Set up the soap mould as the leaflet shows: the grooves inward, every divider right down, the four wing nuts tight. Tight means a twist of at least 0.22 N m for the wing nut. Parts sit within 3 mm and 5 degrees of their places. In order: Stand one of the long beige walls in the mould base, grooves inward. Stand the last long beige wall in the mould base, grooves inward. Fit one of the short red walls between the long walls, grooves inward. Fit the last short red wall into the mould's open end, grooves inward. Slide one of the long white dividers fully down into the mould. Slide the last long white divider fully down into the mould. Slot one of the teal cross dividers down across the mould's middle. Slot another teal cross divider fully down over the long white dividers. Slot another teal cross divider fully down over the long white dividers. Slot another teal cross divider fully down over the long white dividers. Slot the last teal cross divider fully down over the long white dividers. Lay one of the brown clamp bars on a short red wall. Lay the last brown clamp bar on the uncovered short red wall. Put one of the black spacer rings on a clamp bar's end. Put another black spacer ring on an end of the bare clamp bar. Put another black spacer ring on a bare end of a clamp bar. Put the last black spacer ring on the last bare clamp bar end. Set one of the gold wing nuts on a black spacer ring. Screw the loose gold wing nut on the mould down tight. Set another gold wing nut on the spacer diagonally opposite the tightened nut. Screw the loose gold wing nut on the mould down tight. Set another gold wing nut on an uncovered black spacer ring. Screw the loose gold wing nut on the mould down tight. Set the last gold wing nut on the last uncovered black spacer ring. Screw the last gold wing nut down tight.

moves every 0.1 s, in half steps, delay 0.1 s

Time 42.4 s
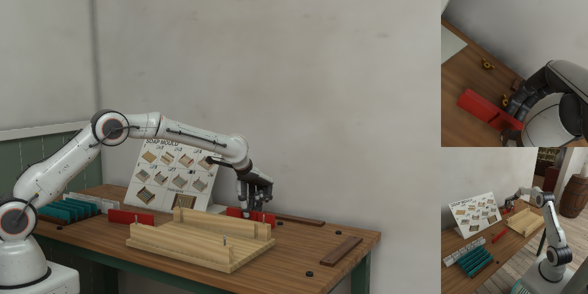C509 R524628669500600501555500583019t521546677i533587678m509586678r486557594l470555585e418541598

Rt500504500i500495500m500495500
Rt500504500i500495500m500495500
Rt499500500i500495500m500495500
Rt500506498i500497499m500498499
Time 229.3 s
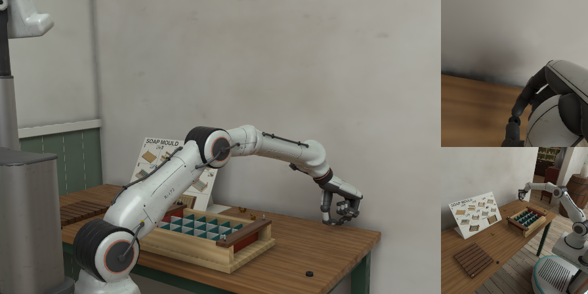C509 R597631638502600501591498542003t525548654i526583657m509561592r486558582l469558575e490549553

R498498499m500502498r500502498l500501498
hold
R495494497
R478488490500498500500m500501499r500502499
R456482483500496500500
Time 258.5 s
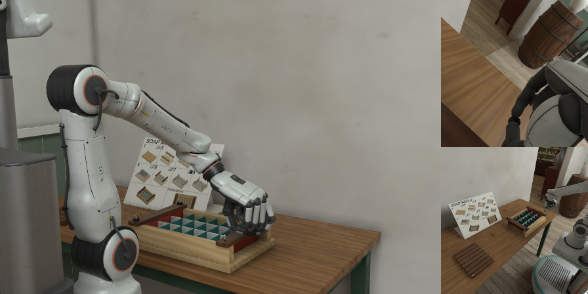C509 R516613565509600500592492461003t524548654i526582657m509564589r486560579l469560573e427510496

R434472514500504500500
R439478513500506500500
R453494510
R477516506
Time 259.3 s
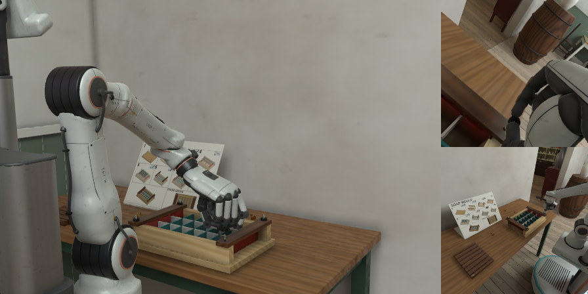C509 R500611568510600499590491457003t524548654i526582657m509564589r486560579l469560573e427511490

R501500498
R503502499501500503500
hold
R500504500502500504500
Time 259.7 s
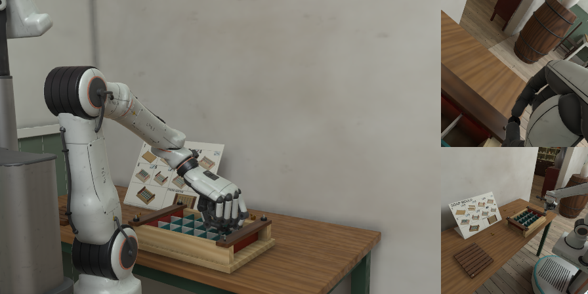C509 R501611568509600499590492457003t524548654i526582657m509564589r486560579l469560573e427511490

hold
R501504498502500504500
R501504498
R501506498501500503500
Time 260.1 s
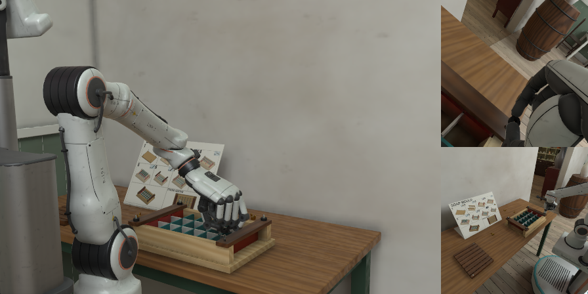C509 R500612568506600501590495457003t524548654i526582657m509564589r486560579l469560573e427511490

R500508500
R500508500502500501500
R501510498
R501510498
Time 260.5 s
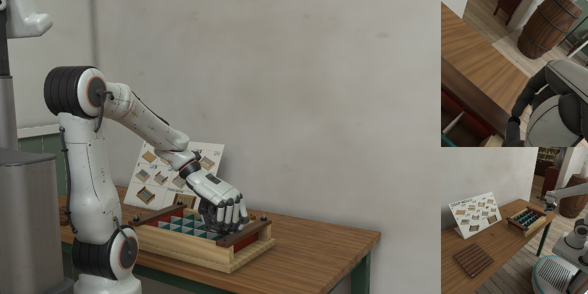C509 R500614568505600501590496457003t524548654i526582657m509564589r486560579l469560573e427511491

R500510500
R500508500
R501510498
R501510498
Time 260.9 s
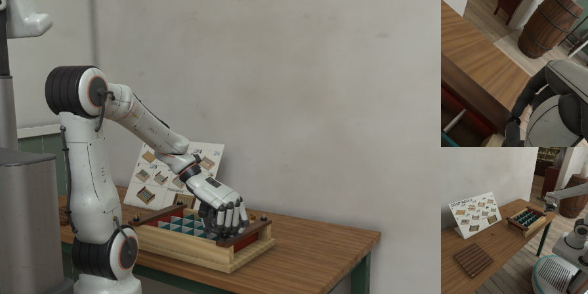C509 R500617568505600501590496457003t524548654i526582657m509564589r486560579l469560573e427510491

R500510500
R500508500
hold
Ri501490494r499501500
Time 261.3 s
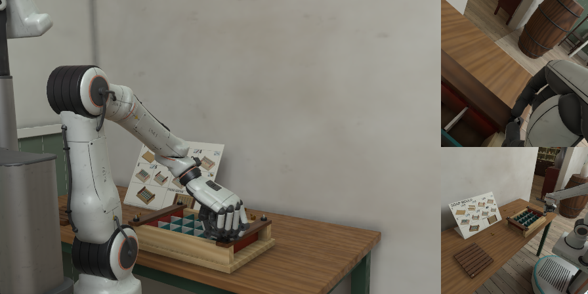C509 R500619569505600501590496457003t524548654i526582657m509564589r486560579l469560573e428510493

hold
hold
Rt501505498i501495497
Rt500501500i500500501r501500500
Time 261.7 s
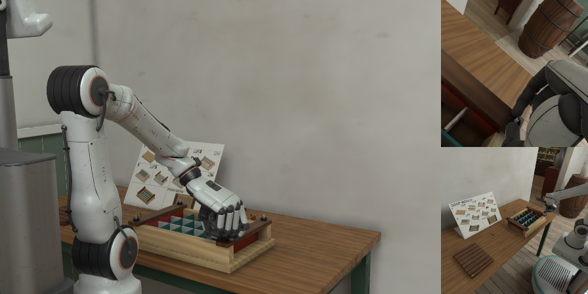C509 R500619568505600501590496457004t524548654i526582656m509564589r485561580l469560573e428510492

Rt500499500i500501500
Rt500498500i500502500
Rt500497499i500502499
Rt500497500i500503500r499500500
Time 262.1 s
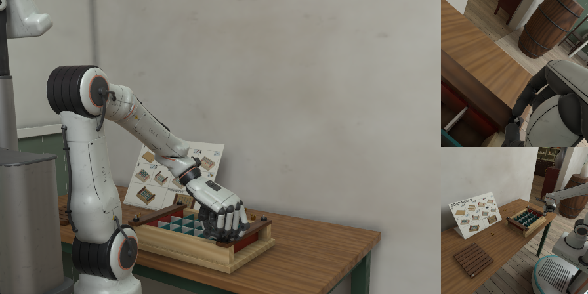C509 R500618568505600501590496457006t524546655i525584657m509564589r486560580l469560573e428510492

Rt500495500i499506500m500498506r499499502l501497503
Rt500498500m500497510r500497509l500498504
Rt500499500m500497511l501497507
Rm500500509r500499505l500499504
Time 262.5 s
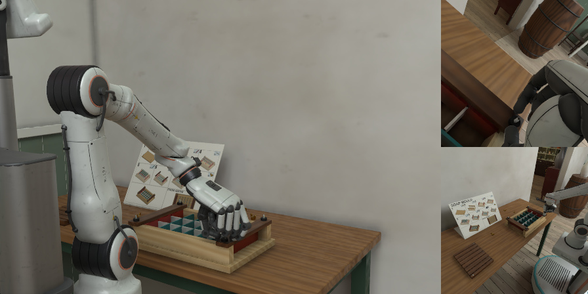C509 R500619568505600501590496457012t524543654i525590656m509561597r486558585l469558576e428510492

R501490498m499501506r500500503
R501472498m500500503r500500503l500500502
R500456500m500500502
R500444500r500500503l501500502
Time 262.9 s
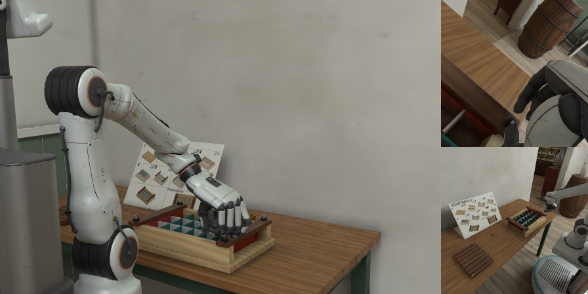C509 R500613568505600502590496457012t524543654i525591657m509561604r486557591l469556581e427511490

R500446500r500500503l501500502
R500458500l500500502
R502474501l500500502
Rl500499502
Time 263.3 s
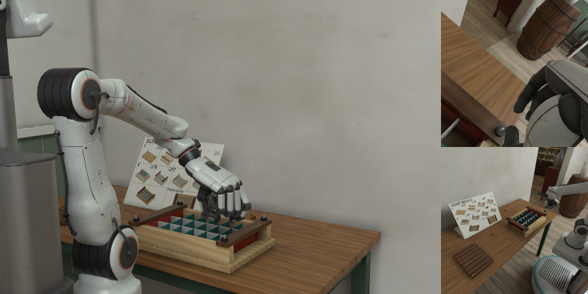C509 R500604568505600502590496457012t524543654i525591657m509561605r486557594l469556583e425511487

hold
Rl501499501
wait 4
R500500500
hold
hold
hold
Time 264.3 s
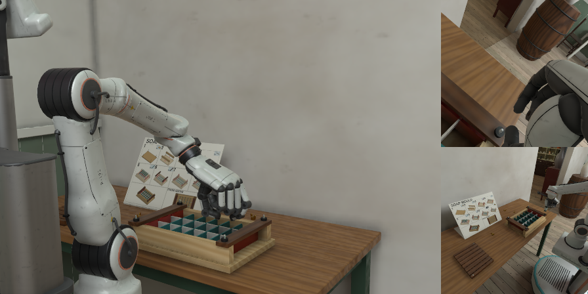C509 R500604569505600501590496457012t524543654i525591657m509561605r486557594l470555585e425511487

Rt500496506i498506508
Rt500481518i497524519
Rt501464522i495544520
Rt501450513i499543510
Rt498463503i501526501
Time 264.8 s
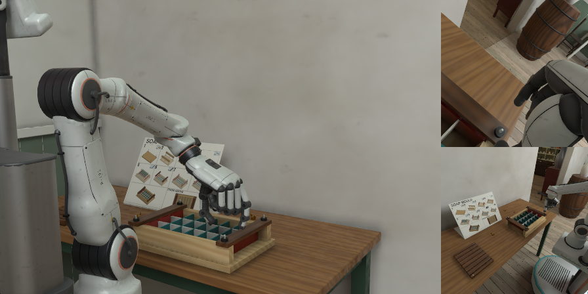C509 R500604569505600501590496457058t525515676i520628679m509561605r486557594l470555585e425511487

Rt497480499i502514498
Rt497493499
Rt498497499
R500498500t499504501i500498501
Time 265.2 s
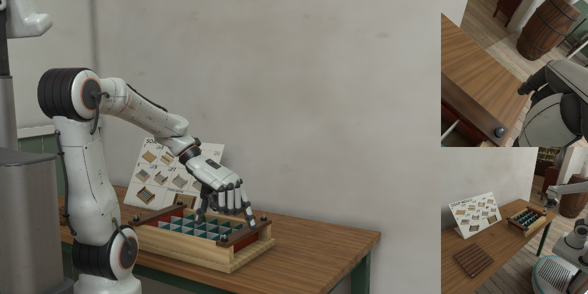C509 R500604569505600501590496457098t522485675i522648677m509561605r486557594l470555585e425511487

R500486500t500511501i500493501
R501472503t500515501i500488501
R505468510500498500500i500489500
R508472522500496500500i500488500
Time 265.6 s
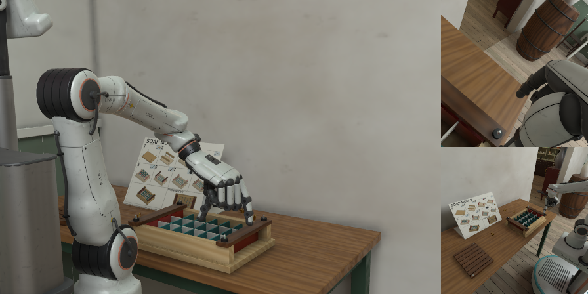C509 R500600569505600502590496457081t521496677i522637678m509561605r486557594l470555585e425512486

R510476533499494502500t500501498i500487500
R512482544498490499500t500501498i500486500
R516496553498488499500t500507499i500487500
R517508559500488500500t500512500i500487500
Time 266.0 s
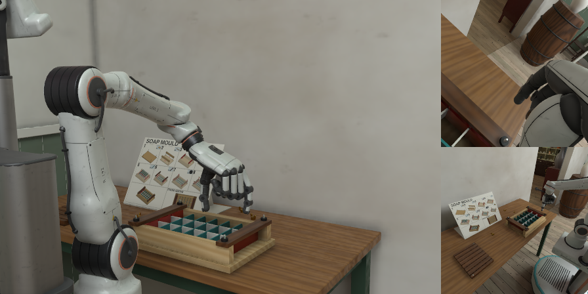C509 R503595577505600501593496463067t521502677i522620678m509561605r486557594l470555585e427511491

R518514561501488498500t500512500i500487500
R518516561501486498500t500512500i500488500
R518516561501486498500t500511500i500489500
R518516561503488499500t500511500i500489500
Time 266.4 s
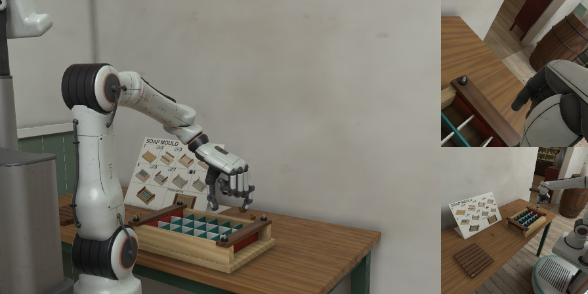C509 R506599591505600500596495472044t521517676i522604678m509561605r486557594l470555585e432509502

R518516561503488499500t500511500i500489500
R518516561503486499500t500511500i500489500
R518516561501486498500t500511500i500489500
R517516559501488498500t500511500i500495500
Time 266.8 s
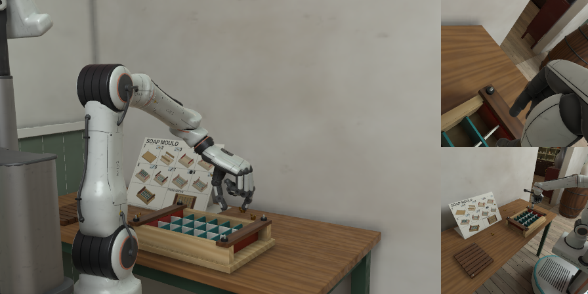C509 R510602605505600500598495481024t521531677i522591678m509561605r486557594l470555585e437509513

R519516560503488499500t500511500i500496500
R518516561504486498500t500511500
R518516561502486497500t500500499i500497499
R516514560501486498500t500505498i501492498m500500498r500500498l500501498
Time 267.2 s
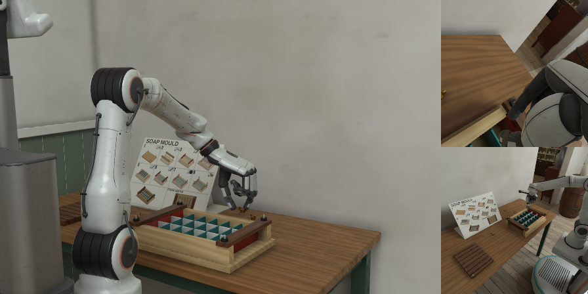C509 R514606619506600500599494491008t522544677i522586678m509561605r486557594l470555585e441511524

R518514561503488499500t500503500i500500501m500500501r499500500l500501500
R518516561503488499500t500502501i500502501
R518516561501486498500t500501501r500500501l500500501
R518514561502486497500t500502501
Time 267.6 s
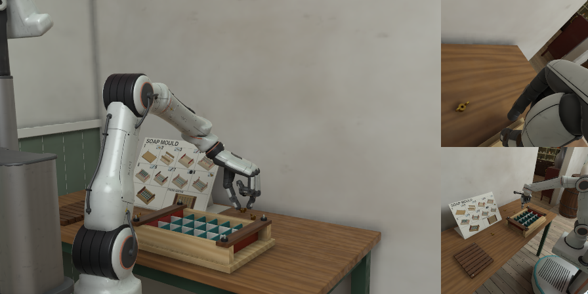C509 R518610632506600500600494500006t522546676i523584678m509561606r486557594l470556584e445515534

R517514559504488498500t500502500
R517516559503486499500
R519514560503486499500
R518514561504488498500
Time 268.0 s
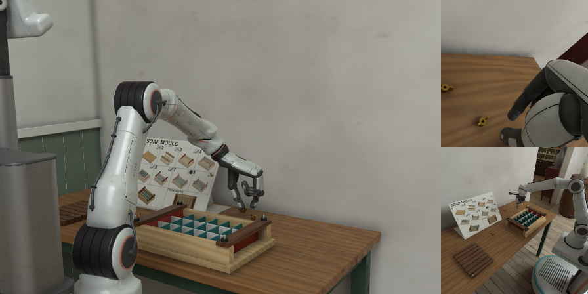C509 R521614646506600500599494510004t522548677i523584678m509562606r486557594l469556585e449520544

R518514561502488497500
R517514559501486498500
R517514559503486499500
R517514559504488498500
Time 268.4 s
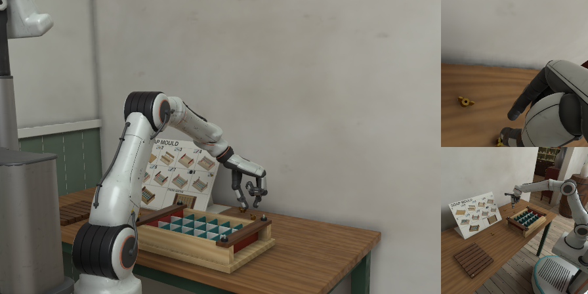C509 R525617660507600500598493520004t522548677i523584678m509562606r486557594l469556585e453526554

R516514556504488498500
R516514553504488498500
R515512543503490499500
R512512534501494498500
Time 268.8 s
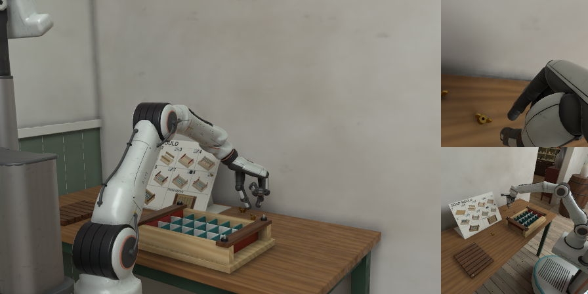C509 R528621672508600501596492529004t522548677i523584678m509562606r486557594l469556585e456534562

R508514522503496499500
R505518515503496499500
R505518508
R501518503
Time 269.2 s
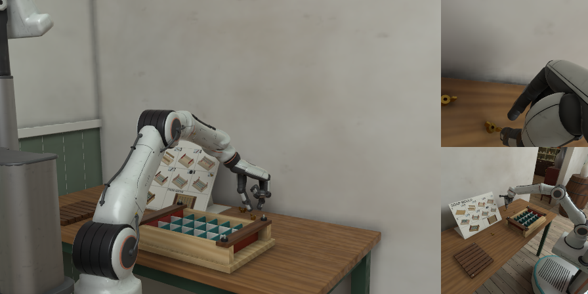C509 R530625677508600502595492532004t522548677i523584678m509562606r486557594l469556585e458539567

R499510497
hold
R501496498
hold
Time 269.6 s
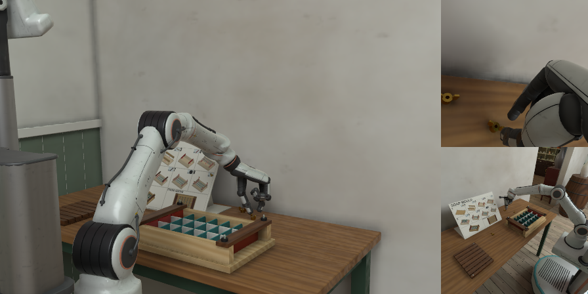C509 R530627678508600502595492532004t522548677i523584678m509562606r486557594l469556585e458540567

R501500498
R499510497
R500522496
R501526498501502498500
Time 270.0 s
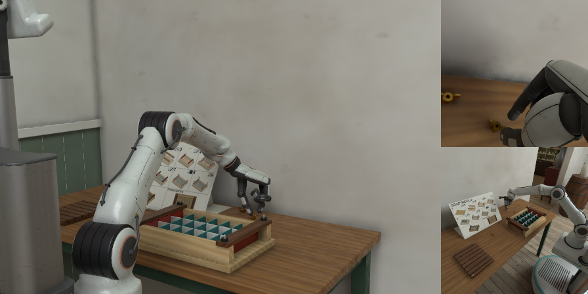C509 R530629678508600502595492532004t522548677i523584678m509562606r486557594l469556585e459540568

R501522498
R499512497
hold
R499498497
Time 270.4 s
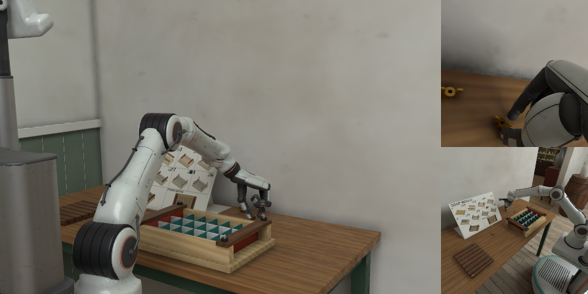C509 R530633678509600503595491531004t522548677i523584678m509562606r486557594l469556585e459541569

Rt500503500i500497500
Rt499505500i500495500
Ri500495500
Rt500505500i501495500
Rt500505500i500495500
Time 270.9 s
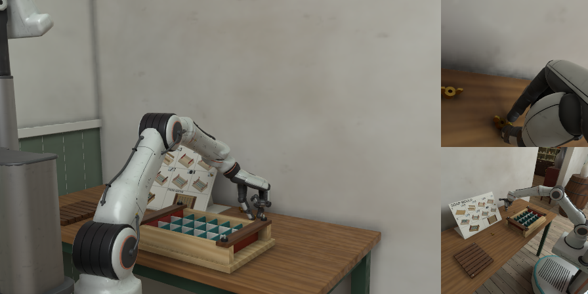C509 R530633678509600503595491531000t521552677i523580678m509561606r486557594l469556585e459541569

Rt500505500i500495500
R501494498t500502500i500497500
R501478498t501506498i501493497m500500498r500500499l501500499
R499462497t502512495i503487494m500499495r500500496l501500496
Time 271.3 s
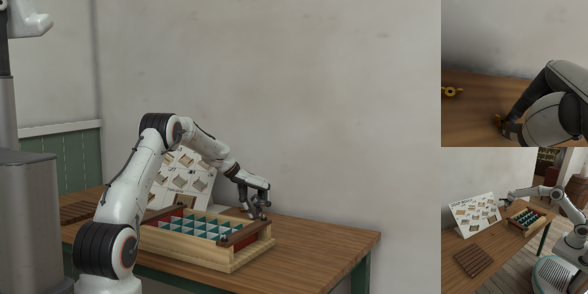C509 R530633678509600502595491531000t521555677i523577679m509561606r486557594l470556584e459541568

R499456497t502518493i503483493
R499464497t501514495i502486495m500500495r500500496l501501496
R501478498t501508497i501492497m500500495r500500496l501501496
R501490498t501506498i501493498r500500496
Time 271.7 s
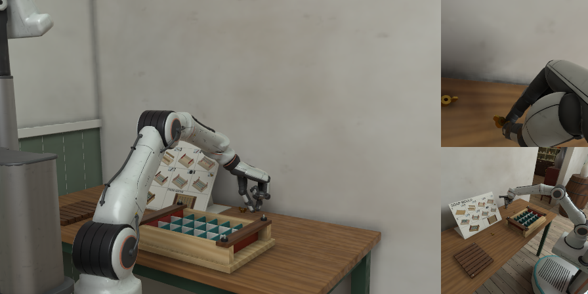C509 R530625678509600503595491531000t521556676i523575678m509561601r486557590l470556580e458539567

Rm500500496r500501496l500501497
Rm500500496r500501496l500501497
Rm500500496r499501496l500501497
Rm500500496r499501496l500501497
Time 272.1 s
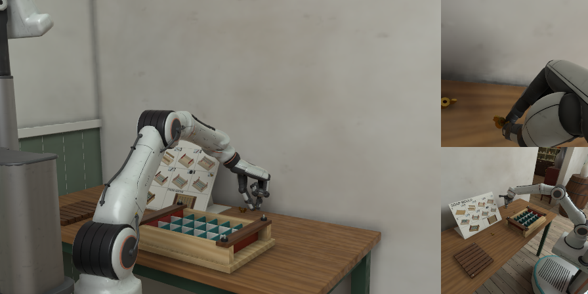C509 R530624678509600503595491531000t521555676i523576678m509561595r486558585l470558576e458539567

R499498497
R499496497m500501497r500502498l500501498
R499496497
Rm500502498r500502499
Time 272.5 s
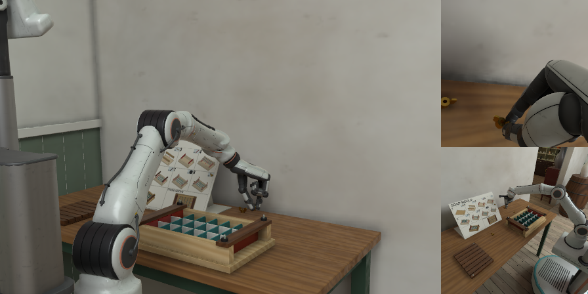C509 R530624678509600503595491531000t521555676i523575678m509562591r486559581l469559573e458539567

hold
hold
R500490474
R502482449502502501500
R503468426t501508498r499501499
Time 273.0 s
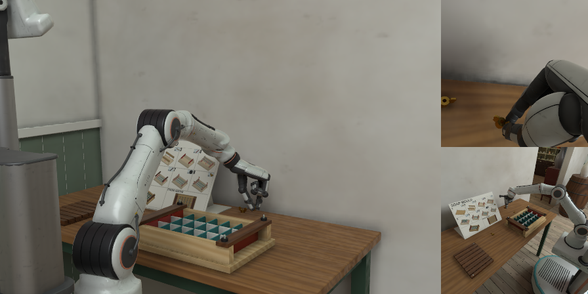C509 R530624676509600502595491531000t521555676i523575678m509564589r486560580l469559572e458538566

R504466410502504501500t501507498
R504462402502504501500t501509497i501492497
R504462398501504503500t502511496i502490496
R503462395501506503500t502513496i502488496
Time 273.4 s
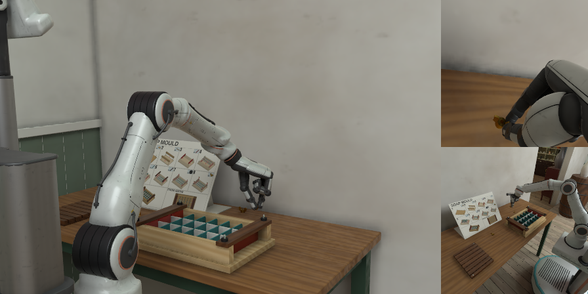C509 R531617658509600505595490528000t521555676i523575678m509564589r485561580l469560572e454525551

R505462393t502514495i502487495
R505462393499504502500t502516495i502485494
R505462396499506502500i503484494
R504462398499506502500
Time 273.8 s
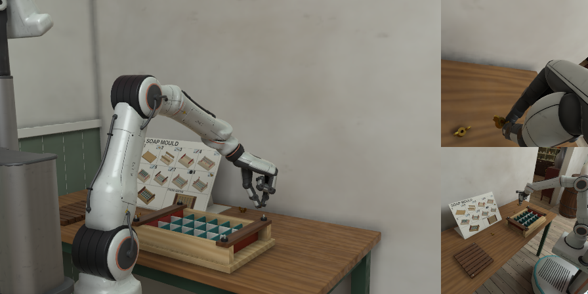C509 R532609635508599506596491525000t521556676i523575678m509563589r485561580l469560572e449515533

R503464400499504502500t502517494
R503470411499504502500
R502482430499504502500
R503504459
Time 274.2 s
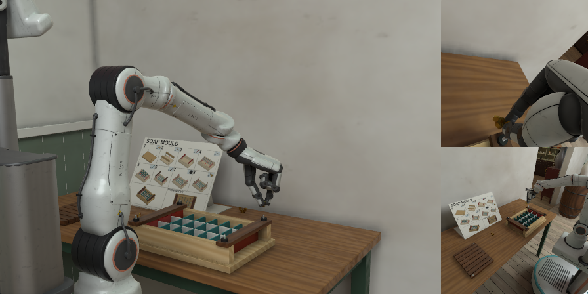C509 R533602613508599507597491522000t521556676i524575678m509563589r485561579l469560572e440510514

R501522484
R499520497
Rt502511497i501489496m500501500
Rt502506498i501494497
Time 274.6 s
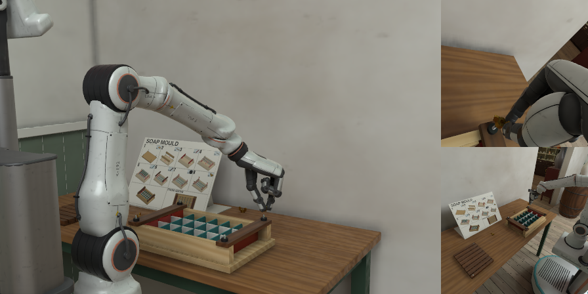C509 R533605609507600507597491521000t521556676i524575678m509563589r485561579l469560572e440510514

R501498498i501494498
hold
Rt501507498
R498502499
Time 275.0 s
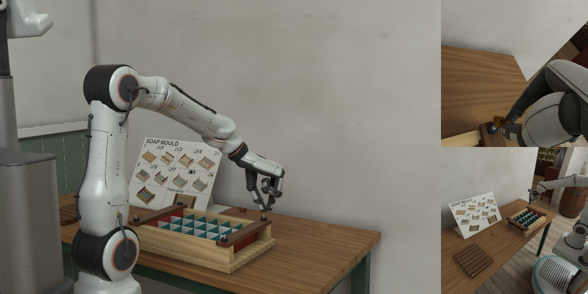C509 R533605609507600506597491521000t522556676i524576678m509564589r485561579l469560572e440510514

R498506499
R498508499
R498510499
R499510497
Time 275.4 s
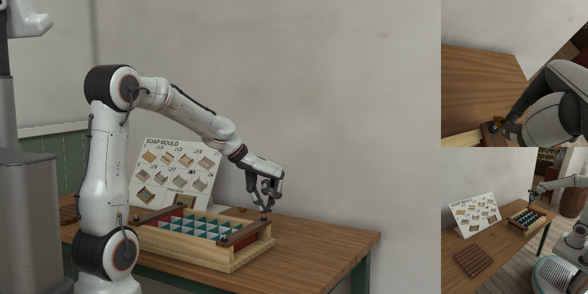C509 R533607609507600506597492521000t522556676i524576678m509564589r485561579l469560572e440510515

R499510497
R499508497
R498510499
R500508500
